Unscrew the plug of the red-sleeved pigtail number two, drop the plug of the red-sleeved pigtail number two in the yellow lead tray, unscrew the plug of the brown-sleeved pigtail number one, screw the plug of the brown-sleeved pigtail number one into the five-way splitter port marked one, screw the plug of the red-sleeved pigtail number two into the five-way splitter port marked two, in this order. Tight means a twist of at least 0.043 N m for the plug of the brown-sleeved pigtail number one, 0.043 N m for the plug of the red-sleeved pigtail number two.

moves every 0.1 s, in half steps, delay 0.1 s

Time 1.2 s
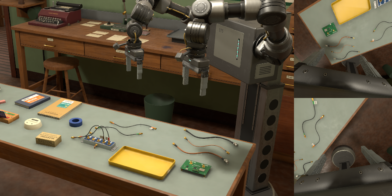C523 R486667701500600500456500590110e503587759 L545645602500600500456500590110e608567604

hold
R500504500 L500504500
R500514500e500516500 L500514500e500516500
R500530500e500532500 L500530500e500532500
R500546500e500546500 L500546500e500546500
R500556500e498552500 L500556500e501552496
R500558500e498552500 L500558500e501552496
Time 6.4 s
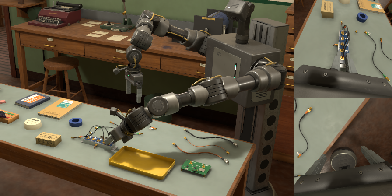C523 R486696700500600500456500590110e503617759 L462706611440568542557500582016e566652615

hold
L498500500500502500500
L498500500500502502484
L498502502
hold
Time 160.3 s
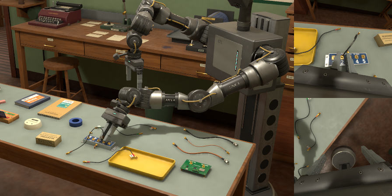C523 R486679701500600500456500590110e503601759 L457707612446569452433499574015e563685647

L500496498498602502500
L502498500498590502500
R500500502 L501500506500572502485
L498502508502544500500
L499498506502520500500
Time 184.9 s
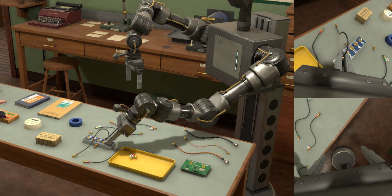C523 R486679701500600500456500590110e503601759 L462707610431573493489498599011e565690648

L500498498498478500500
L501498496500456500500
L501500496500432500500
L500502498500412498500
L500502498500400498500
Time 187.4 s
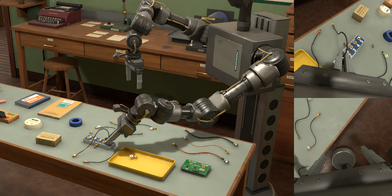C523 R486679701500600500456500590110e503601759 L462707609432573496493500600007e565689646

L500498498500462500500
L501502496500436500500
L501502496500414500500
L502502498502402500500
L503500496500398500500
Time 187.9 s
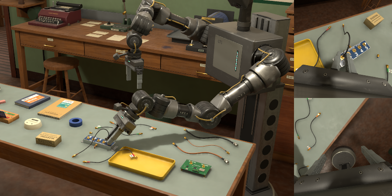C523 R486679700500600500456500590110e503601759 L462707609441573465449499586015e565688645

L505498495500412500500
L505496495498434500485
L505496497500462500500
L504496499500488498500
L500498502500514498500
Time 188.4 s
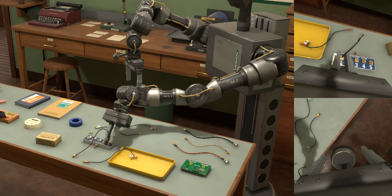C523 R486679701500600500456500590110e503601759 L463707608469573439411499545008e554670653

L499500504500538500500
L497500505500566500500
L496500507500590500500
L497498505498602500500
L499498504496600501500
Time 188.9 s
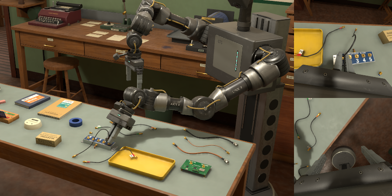C523 R487679700500600500456500590110e503601759 L463707608444574461441498581007e566689646

L499498506494586501500
L502498502494564501510
L502498502496538499508
hold
L502498498498488500500
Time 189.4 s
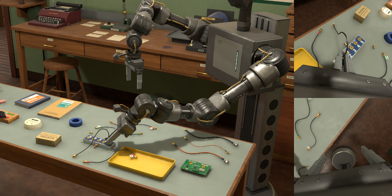C523 R486679700500600500456500590110e503601759 L462707610432573495492499600010e565689647

L503500496498466500500
R500500500 L501500496500440500500
L501500496500418500500
L500500498500404500500
L503502496500398500500
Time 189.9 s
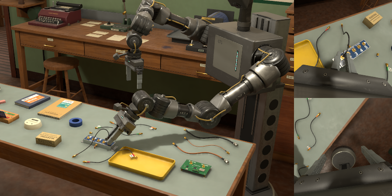C523 R486679701500600500456500590110e503601759 L462707609440573468451499587015e565689645

L505500495500410500500
L507496495500428500485
L507496497500456500500
hold
L500500500500510500500
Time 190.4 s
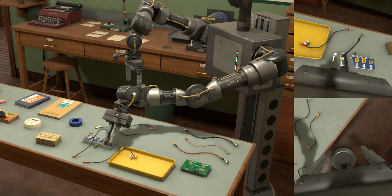C523 R486679701500600500456500590110e503601759 L463707608468573440411499546014e555671653

L498500502500532500500
L495500503500560500500
L495500505498586500500
R502500500 L497498505498600500500
R500500500 L497498504496600501500
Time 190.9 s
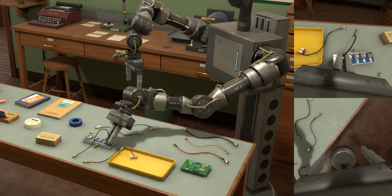C523 R487679700500600500456500590110e503601759 L463707608446574459438498579007e565689646

L499498504496588501500
L500498502494570501510
L500498502496544501508
R500500500 L502500500496520501500
L502500500498494500500
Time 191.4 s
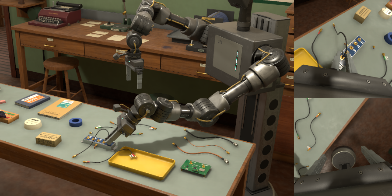C523 R486679701500600500456500590110e503601759 L462707609432573495491499600017e565689647

L502498498500470500500
R500500502 L501498496500444500500
R500500502 L501500496500422500500
L500502498500408498500
L502502498502402500500
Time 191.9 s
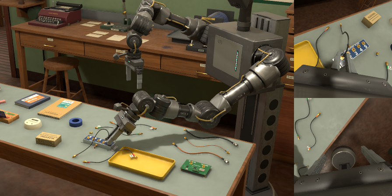C523 R486679701500600500456500590110e503601759 L462707609439573469454499589015e566689646

L505500495500408500500
L505496495498424500500
L505496497498448500485
L504496499
L502498500500502500500
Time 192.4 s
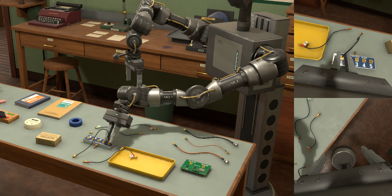C523 R486679701500600500456500590110e503601759 L463707608468573439411499546015e554670654

L500500500500526498500
L497504504502550498500
L495502505500574500500
L495500505500592502500
R500500500 L497500504498598502500
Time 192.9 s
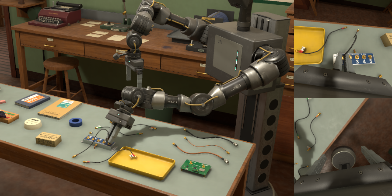C523 R487679700500600500456500590110e503601759 L463707608449573455433499574007e565688646

L499500504496594501500
L499500504496578501500
L500500502496554499500
L500500502498528500500
R500500500 L500500500498512500500
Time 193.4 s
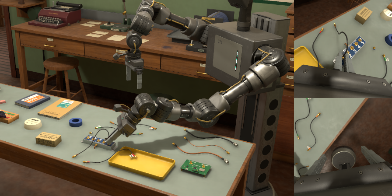C523 R486679701500600500456500590110e503601759 L462707609432573493489499599007e565690648

hold
L500500500
L500500500500500500510
L500500500500498500508
hold
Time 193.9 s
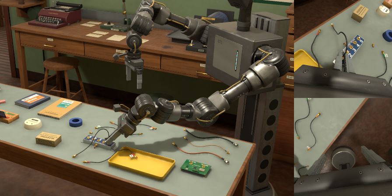C523 R486679701500600500456500590110e503601759 L462707609431573496494499600007e565689647

L500500500500486500500
L500500500500468500500
L500500500500442500500
L500500498500420498500
L500500498500406498500
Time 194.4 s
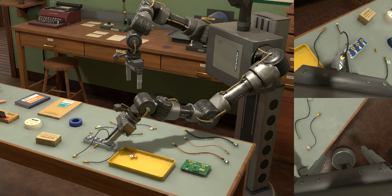C523 R486679701500600500456500590110e503601759 L462707609435573478467499594015e567691646

L503502496500402500500
R500500500 L505500495500408500500
L505496495500426500500
L505496497500452500485
L504496499498478500500
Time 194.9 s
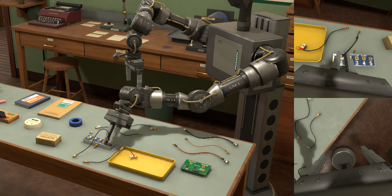C523 R486679701500600500456500590110e503601759 L463707608465573441413499550015e555671653

L502500500500504498500
L500500502500528498500
L497502504500554500500
L497502505500578500500
L497500505500592500500
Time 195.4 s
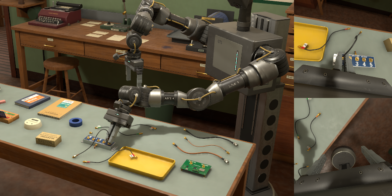C523 R486679700500600500456500590110e503601759 L463707608455573449424499565007e562683647

R500500500 L497500505496598499500
L499500504494592501500
L501500504496576501500
L502500502496552499510
L502500502496528499508
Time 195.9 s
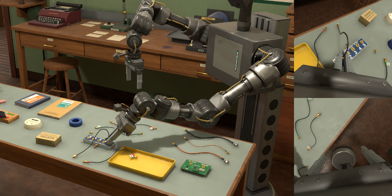C523 R486679700500600500456500590110e503601759 L462707609432573492486498599007e565690648

R502500502 L502500500498502500500
L500498498500476500500
L501498496500452500500
L501500496500428500500
L500502498500410500500
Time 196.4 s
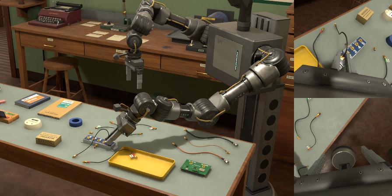C523 R486679701500600500456500590110e503601759 L462707609434573482472499596015e567691647

L502502498500402498500
L505500497500404498500e443406517
L505496495498418500500
L505496495498440500485
L505496497
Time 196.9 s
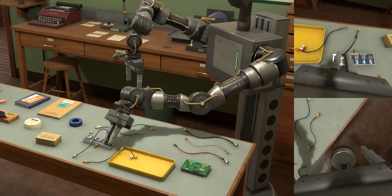C523 R486679701500600500456500590110e503601759 L463707608461573444417499556015e558676650

L502498500500496500500
L500502500500522500500e523546470
L497502504500546500500
L497502505500574500500
R500498500 L497502505500592500500
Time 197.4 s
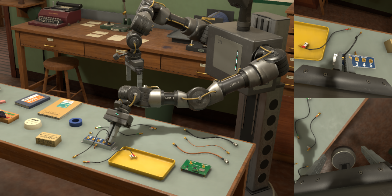C523 R486679701500600500456500590110e503601759 L463707608461573444418499557007e558677649

L497500505498600500500
L499500506496596501500
L501500504494580501500
L502502502494558501510
L502502502496532499508
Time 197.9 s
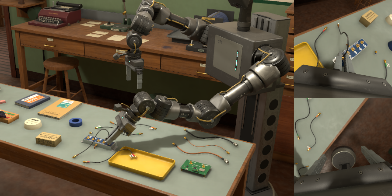C523 R486679701500600500456500590110e503601759 L462707609432573487479498598007e566691647

L502502500498508500500
L500500498498482500500
L501498496500458500500
L501498496500432500500
L501500496500412500500
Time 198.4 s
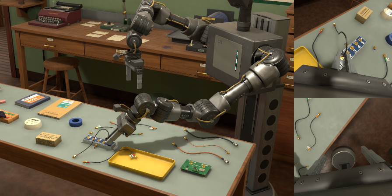C523 R486679700500600500456500590110e503601759 L462707609434573484476499597015e567692646

L500500498500402498500
L503502496500398498500
L505496495500414500500
L507496495498436500484
L505496497500464500500
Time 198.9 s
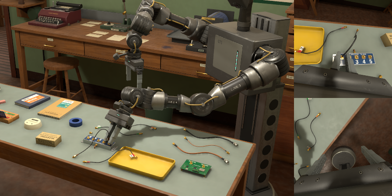C523 R486679701500600500456500590110e503601759 L463707608463573443416499554015e556673651

L502498500500490500500
L500500502500516500500
L497502504500540500500
L497502505500568500500
L496500507500592500500
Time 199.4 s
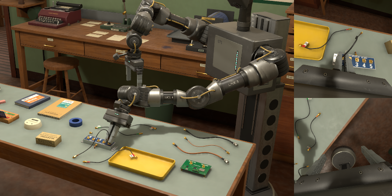C523 R486679700500600500456500590110e503601759 L463707608462573443416499554007e557676650

L497500505498600500500
L499500506496598499500
L499500506494582501500
L502500502496564501500
L502500502496538499500
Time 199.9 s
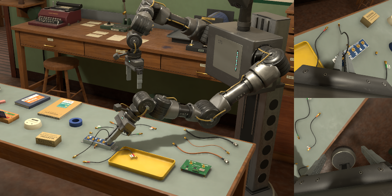C523 R486679701500600500456500590110e503601759 L462707609432573489482499598007e566690647

hold
hold
hold
hold
L502500500500500500510
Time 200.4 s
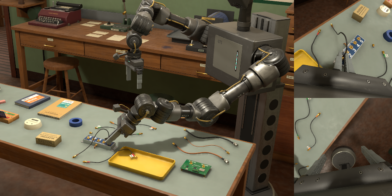C523 R486679701500600500456500590110e503601759 L462707609432573496494500600007e565689647

L502500500500496500508
L502500498500480500500
L500498498500462500500
L500500498500436500500
L500500498502416500500
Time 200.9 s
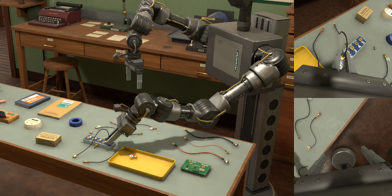C523 R486679700500600500456500590110e503601759 L462707609433573488481500598015e566691647

L500502498502402500500
L503500495500398500500
L506498493498412500500
L507496495498434500485
L505496497500462500500
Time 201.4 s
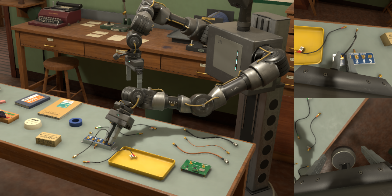C523 R486679701500600500456500590110e503601759 L463707608459573446419499559015e559678649

L502496500500488500500
L500498502500514500500
L498498502500536500500
L497498505500566500500
L496498507500590500500
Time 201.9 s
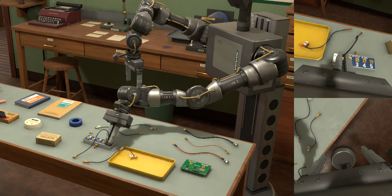C523 R486679700500600500456500590110e503601759 L463707608460573445418499558007e560680648

L497496505498600500500
L499496504494598501500
L499496506494584501500
L502496502496564501510
L502496502496540501508
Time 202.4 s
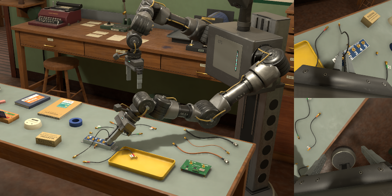C523 R486679701500600500456500590110e503601759 L462707609433573485476498597007e566691648

L502498500498516502500
L502500500498488500500
L501500496500466500500
R500500500 L501500496500440500500
L500500498500418498500
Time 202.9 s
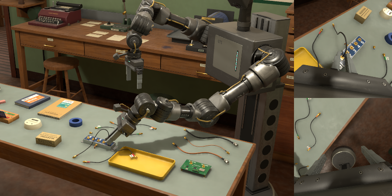C523 R486679701500600500456500590110e503601759 L462707609433573486479499598015e567692647

L500502498500404498500
L503502496500400500500
L506500493500410500500
L507496495500430500485
L507496497500456500500
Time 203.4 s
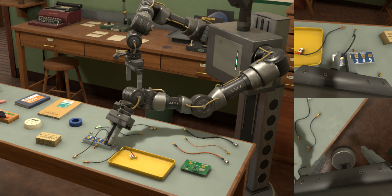C523 R486679701500600500456500590110e503601759 L463707608461573444418499557015e556674651

hold
L500498502500506500500
L500498502500530500500
L497500505500556500500
L497498505500580500500
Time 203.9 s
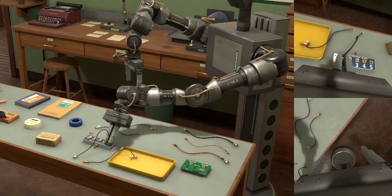C523 R486679700500600500456500590110e503601759 L463707608462573444417499555007e559679649

L497498505498596500500
R500500500 L499496506496600499500
L499496504494590501500
L502498502494572501500
R502500502 L502498502496550501510
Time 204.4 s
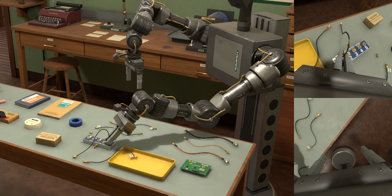C523 R486679700500600500456500590110e503601759 L462707609434573482471498596007e566691648

L502498502498526502508
L502498500498500500500
L502498498498474500500
L501498496498450500500
L500500498500426500500
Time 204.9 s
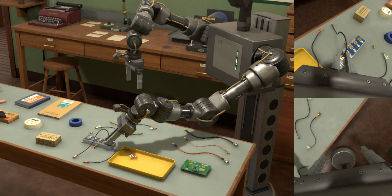C523 R487679701500600500456500590110e503602759 L462707609432573491487499599015e566690648

L500500498500410500500
L502502498500402498500
L503502495500404500500
L506496493500420500500
L505496495500444500485
